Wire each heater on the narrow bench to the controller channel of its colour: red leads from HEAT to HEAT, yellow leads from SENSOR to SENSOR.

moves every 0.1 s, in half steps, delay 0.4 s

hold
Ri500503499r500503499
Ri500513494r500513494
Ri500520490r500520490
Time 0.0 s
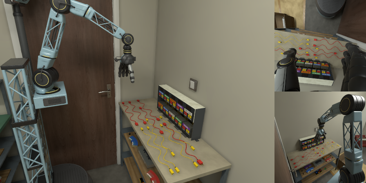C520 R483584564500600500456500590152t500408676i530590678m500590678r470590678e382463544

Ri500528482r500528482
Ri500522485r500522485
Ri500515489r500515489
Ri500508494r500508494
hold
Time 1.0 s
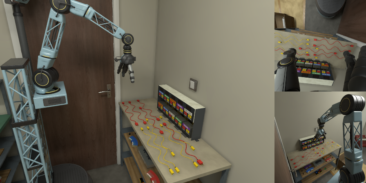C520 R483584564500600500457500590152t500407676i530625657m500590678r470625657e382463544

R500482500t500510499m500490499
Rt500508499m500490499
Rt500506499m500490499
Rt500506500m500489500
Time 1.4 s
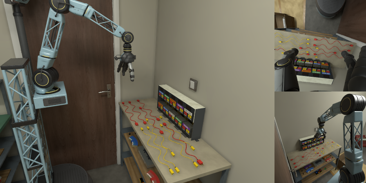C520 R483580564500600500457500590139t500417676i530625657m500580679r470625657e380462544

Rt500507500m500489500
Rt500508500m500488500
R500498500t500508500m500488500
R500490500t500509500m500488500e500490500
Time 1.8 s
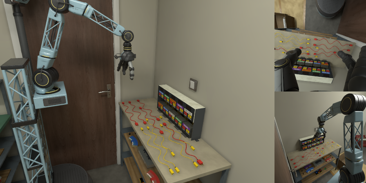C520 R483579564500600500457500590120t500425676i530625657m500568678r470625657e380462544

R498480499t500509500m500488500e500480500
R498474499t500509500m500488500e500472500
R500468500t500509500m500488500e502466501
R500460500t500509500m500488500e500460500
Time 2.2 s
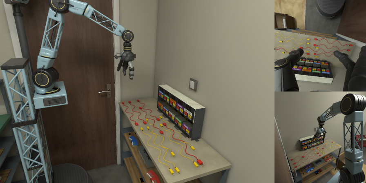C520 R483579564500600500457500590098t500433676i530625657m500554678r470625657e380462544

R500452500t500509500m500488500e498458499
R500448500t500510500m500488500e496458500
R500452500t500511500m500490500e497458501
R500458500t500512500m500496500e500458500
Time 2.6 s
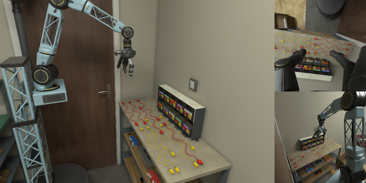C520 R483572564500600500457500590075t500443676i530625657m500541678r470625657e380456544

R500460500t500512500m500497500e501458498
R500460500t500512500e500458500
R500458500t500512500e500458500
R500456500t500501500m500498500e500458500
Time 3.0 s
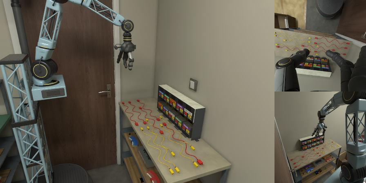C520 R483560564500600500457500590049t500455676i530625657m500527678r470625657e379445544

R500458500t500507498i500497502m500487497r500497502e500458500
R500458500t500517494i500494505m500472489r500494505e500458500
R500460500t500528489i500493506m500461480r500493506e500458500
R500458500t500499501i500503498m500511503r500503498e500458500
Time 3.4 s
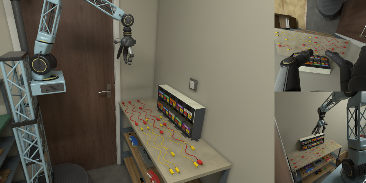C520 R483552564500600500457500590036t500467676i530625657m500526678r470625657e379438544

R500460500t500493504m500522509e500458500
R500460500t500493505m500523510e500458500
R500458500t500496502m500512503e500458500
R500456500m500505501e500458500
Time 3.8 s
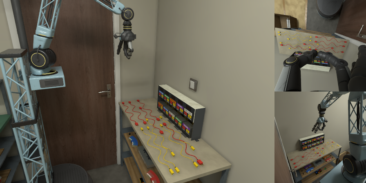C520 R483542564500600500457500590000t500481671i530620661m500501668r470620661e379426544

R498458499e500458500
R498460499e500458500
R500458500e500458500
R500458500e500458500
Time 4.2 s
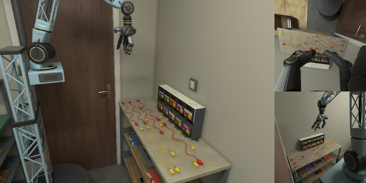C520 R483533564500600500457500590028t500473676i530624658m500524678r470624658e379417544

R500460500e500458500
R500458500e500458500
R500456500e500458500
R500458500e500458500
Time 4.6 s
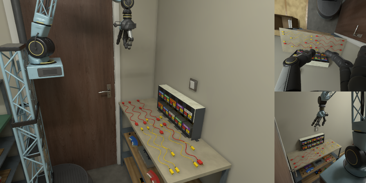C520 R483525564500600500457500590029t500473676i530624658m500525678r470624658e379410544

R500458500e500458500
R500458500e500458500
R500460500e500458500
R500466500e504460500
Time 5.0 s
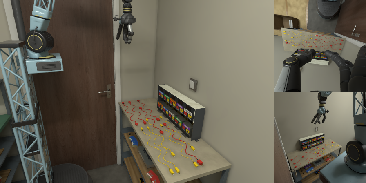C520 R483515564500600500457500590029t500473676i530624658m500525678r470624658e379399544

R500474500e504462500
R500482500e503474499
R500490500e500488500
hold
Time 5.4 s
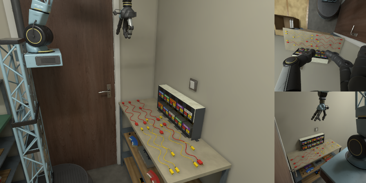C520 R483506564500600500457500590029t500473676i530624658m500525678r470624658e379390544

R500496500
hold
hold
hold
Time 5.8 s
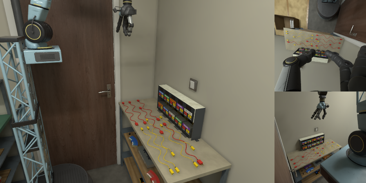C520 R483504564500600500457500590029t500473676i530624658m500525678r470624658e380386544

R500500500
hold
R501504503500502500500
R501506507502506501500
R502510510503508499500
R502512513503508499500
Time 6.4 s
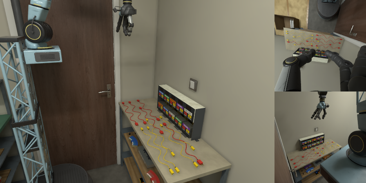C520 R483504564500600500457500590029t500473676i530624658m500525678r470624658e380387544

R501514516503510499500
R501518519504512500500
R502522522504514500500
R503524524506516501500
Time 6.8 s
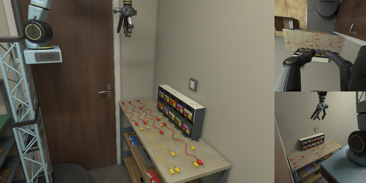C520 R483506565500600501461499592029t500473676i530624658m500525678r470624658e381387544

R502526526506520501500
R503530529506522501500
R501532532506522501500
R503534533506524501500
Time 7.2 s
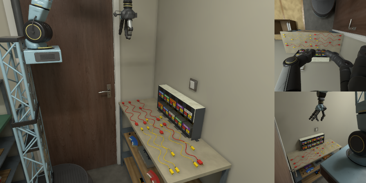C520 R484511570500600505471495596029t500473676i530624658m500525678r470624658e384388546

R502536535507526504500
R500540538507530504500
R498542538508532502500
R497544539508532502500
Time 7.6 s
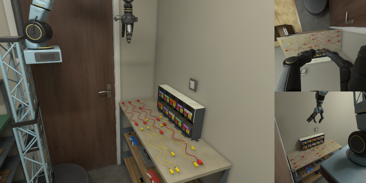C520 R484518577500600509489491599029t500473676i530624658m500525678r470624658e388390547

R497544539507534504500
R496546541508536506500
R495548543508538506500
R495550540506540506500
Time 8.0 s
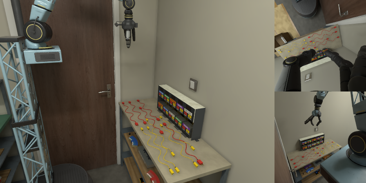C520 R484526585500599514510486599029t500473676i530624658m500525678r470624658e392392549

R492552541506540506500
R491552543508542506500
R491556543507544508500
R490556540506546510500
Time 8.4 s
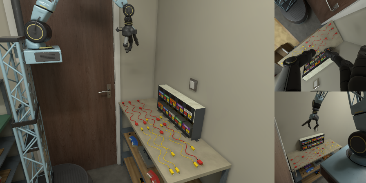C520 R483536594500598519537483591029t500473676i530624658m500525678r470624658e397395553

R487556541504548509500
R487556541505548507500e526520523
R487558538505550507500e527522521
R486560535504552509500e526524527
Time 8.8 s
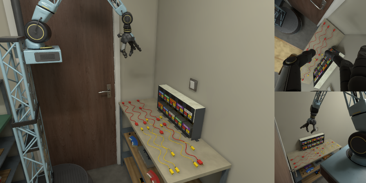C520 R481550604500597523569483570029t500473676i530624658m500525678r470624658e405400560

R487560538504552509500
R484560539504552509500
R483560536504554509500
R485560533504556509500
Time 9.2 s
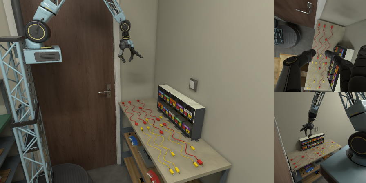C520 R478562613503597526592487538029t500473676i530624658m500525678r470624658e410405567

R486560531502558508500e523530533
R484560530503558506500e521532534
R481560526503558506500e518532539
R479560523502558505500e517534541
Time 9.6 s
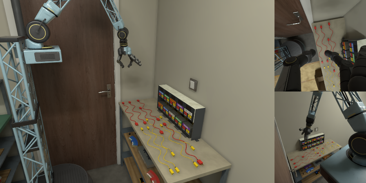C520 R475576621506596526600494497029t500473676i530624658m500525678r470624658e415411576

R481560519500558504500e514534541
R479560514500558504500
R479558509500558504500
R478556504499558502500
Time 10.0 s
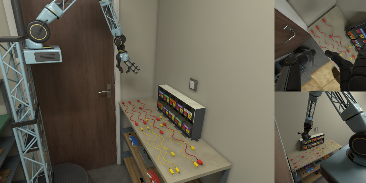C520 R471589626512596524589500454029t500473676i530624658m500525678r470624658e419419584

R475556500497556501500
R473556495497554501500
R473552488496554498500e506536540
R472550485495554497500e500536543
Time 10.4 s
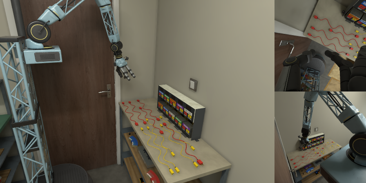C520 R468601628517597518565503424029t500473676i530624658m500525678r470624658e421425592

R471546482496552495500e497536544
R470544480496550495500e495536543
R470540475494546494500e494534542
R469538472495546493500e492534541
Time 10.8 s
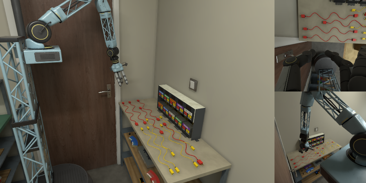C520 R461614626523597505522500403029t500473676i530624658m500525678r470624658e423435603

R470534471493544492500e493534539
R470532471493542492500e491534538
R471528469492538489500e489532537
R469526468492536489500e490532536
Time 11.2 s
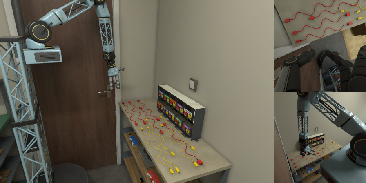C520 R455623620526596493486497401029t500473676i530624658m500525678r470624658e422442611

R471520469494534490500e490528531
R474520468494532490500e492528528
R476516469492530489500e490528527
R475514471492528489500e489526526
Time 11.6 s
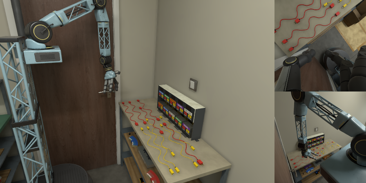C520 R449629613529594480457494410029t500473676i530624658m500525678r470624658e421449618

R477512472494524490500
R480510474494522490500
R482508475494520490500
R482506479496518491500
